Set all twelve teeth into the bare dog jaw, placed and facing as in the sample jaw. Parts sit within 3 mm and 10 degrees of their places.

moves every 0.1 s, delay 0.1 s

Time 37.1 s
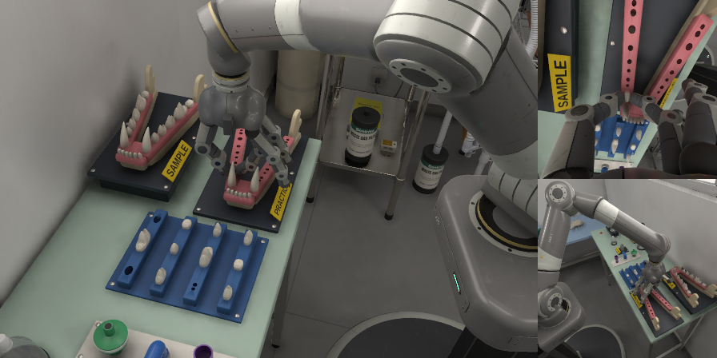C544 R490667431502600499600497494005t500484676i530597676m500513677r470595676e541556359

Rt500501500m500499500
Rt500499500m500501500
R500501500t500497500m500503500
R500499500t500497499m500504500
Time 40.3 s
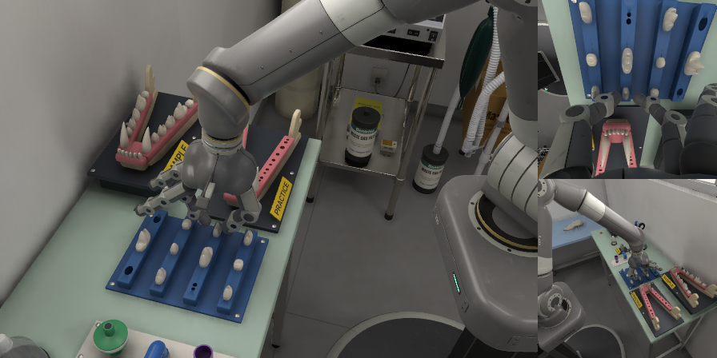C544 R485673400494600502403494525019t500477676i530622659m500520678r470625657e558541369

R501503501e499502497
hold
hold
R500500500
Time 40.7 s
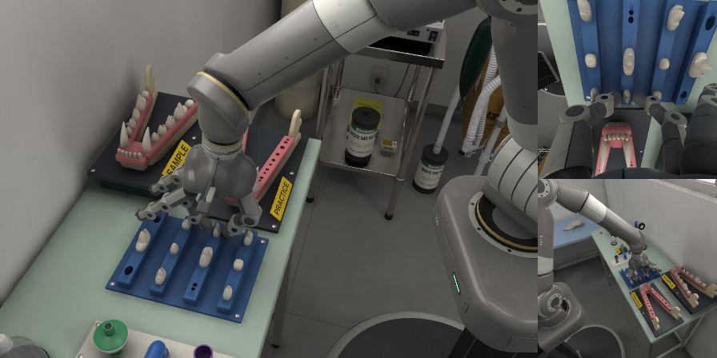C544 R485674401494600501403494525019t500477676i530622659m500520678r470625657e558541368

R500500500
hold
Rt500506500i500502498m500495500
hold
R500501500m500495500
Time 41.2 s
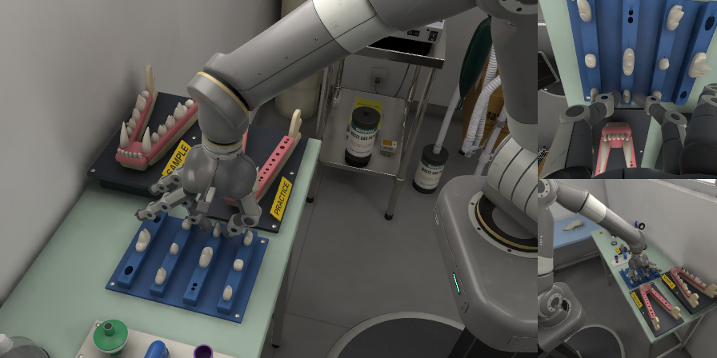C544 R485674401494600501403494525015t500479676i530622660m500518678r470625657e558541368

Rt500506500m500495500
Rt500505500m500495500
Rt500502499m500497499
Rt500505497i500501499m500492496r500496503
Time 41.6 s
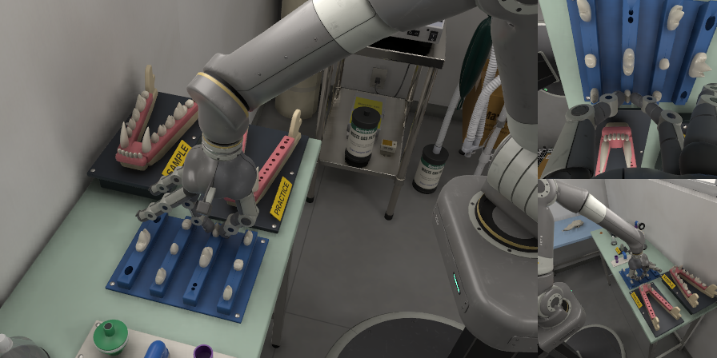C544 R485674400494600501403494525007t500484676i530621660m500514679r470624657e558542368

Rt500508496i500497503m500486494r500493506
Rt500509496i500493506m500486494r500492506
Rt500510496i500492506m500486494r500492506
R500499500i500492506m500486494r500492506
R500495500i500494505r500492505
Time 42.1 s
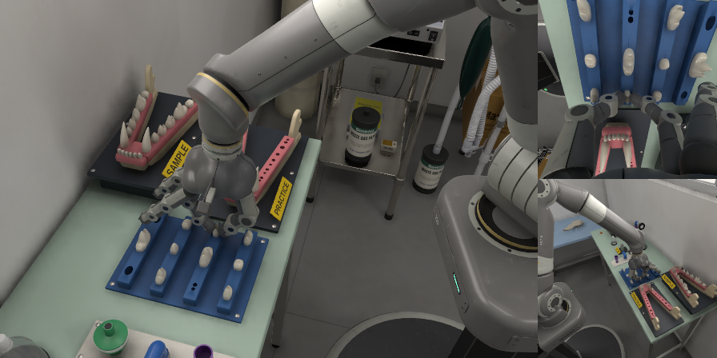C544 R485674400494600501403494525005t500484676i530614666m500513678r470615664e558542368

R500489500i500494504r500492505
R500476500i500497502r500492505
R500465500r500492505
R501459501500502503500r500492505
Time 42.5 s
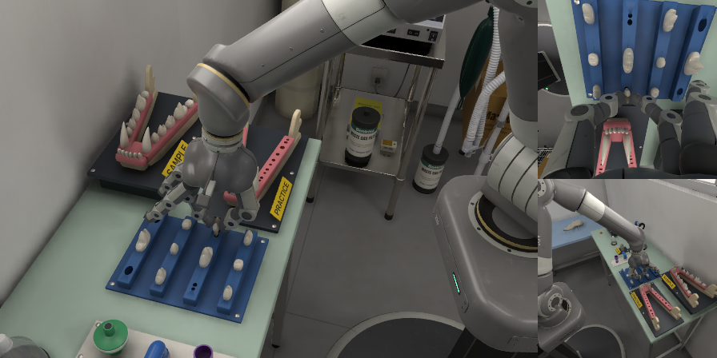C544 R485666400494600501403493525005t500484676i530605672m500513678r470605671e564538370

R501460503500506506500r500491504
R503472507499515509500
R503485510498524512500
R504495512496530513500
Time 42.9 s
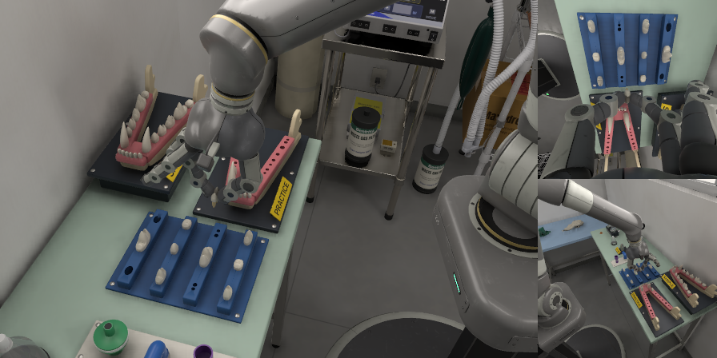C544 R485652403483598502410483541005t500484676i530605672m500513678r470595676e580532377

R505499514494534513500
R504501517492539511500
R504501518489543508500e509498505
R504500519487544505500e502500498
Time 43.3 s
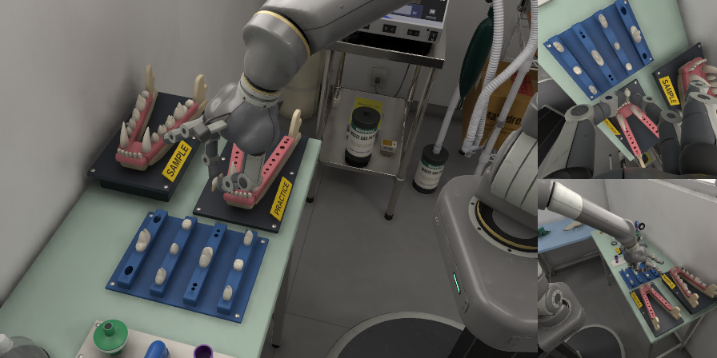C544 R487651410468594506449477583005t500484676i530605672m500513678r470595676e587530383

R503500519487544503500e495501492
R503500520487544502500e490502486
R503500519487544502500e487504482
R503500519487544502500e485506479
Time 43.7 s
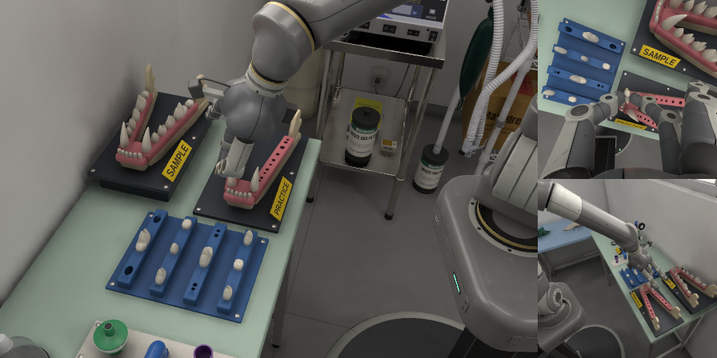C544 R488651418469595508515496599005t500484676i530605672m500513678r470595676e584531377

R503500519488544502500e482507477
R503500520488545501500e475510473
R503500520488545498500e466516471
R502501519489544494500
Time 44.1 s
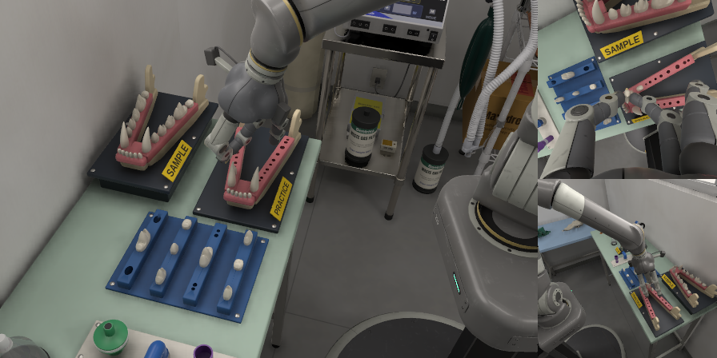C544 R490651427474596510574514566005t500484676i530605672m500513678r470595676e573536366

R501503519489542490500
R500508517490537488500
R501515514492531486500
R501519510494521488500
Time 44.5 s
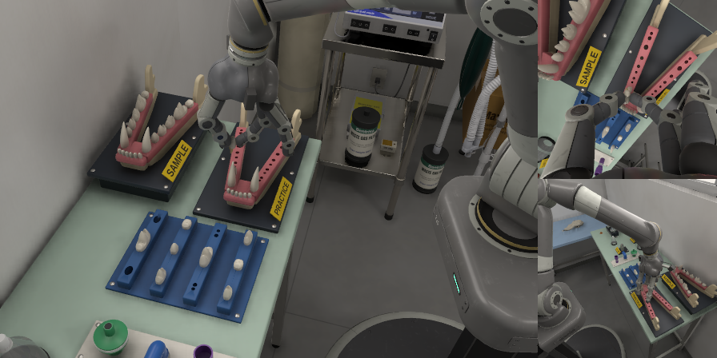C544 R491654435494600505599505509005t500484676i530606672m500513678r470595676e549550360

R500520505496511491500
R500516502498505495500
R500509500
R501503500
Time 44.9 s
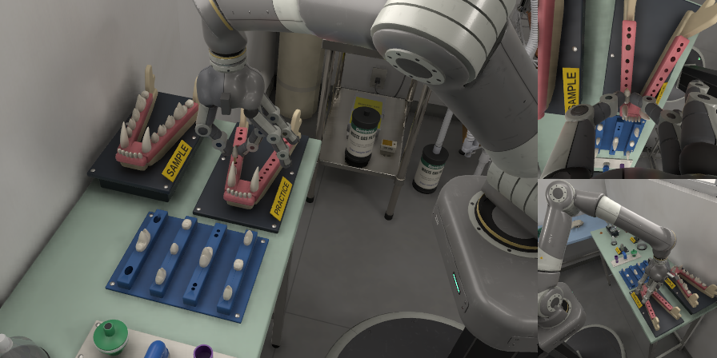C544 R491662437507600500599493492005t500484676i530606672m500513678r470595676e539557361

R501501500
hold
hold
hold
